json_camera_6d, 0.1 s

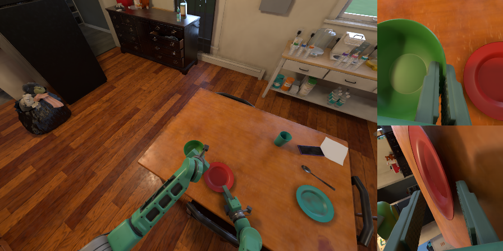R 198 359 793, -22 -47 86, 10 86 50, 42. L 76 167 783, 27 -3 96, 68 71 -17, 6. Base. Camera 1639, 0 -60 -80
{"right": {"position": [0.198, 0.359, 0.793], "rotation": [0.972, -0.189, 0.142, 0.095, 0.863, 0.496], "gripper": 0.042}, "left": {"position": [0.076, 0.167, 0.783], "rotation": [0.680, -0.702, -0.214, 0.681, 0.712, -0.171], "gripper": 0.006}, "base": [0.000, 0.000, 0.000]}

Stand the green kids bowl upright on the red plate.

{"right": {"position": [0.206, 0.369, 0.759], "rotation": [0.972, -0.189, 0.141, 0.096, 0.863, 0.496], "gripper": 0.042}, "left": {"position": [0.113, 0.196, 0.776], "rotation": [0.701, -0.673, -0.236, 0.645, 0.740, -0.192], "gripper": 0.001}, "base": [0.000, 0.000, 0.000]}
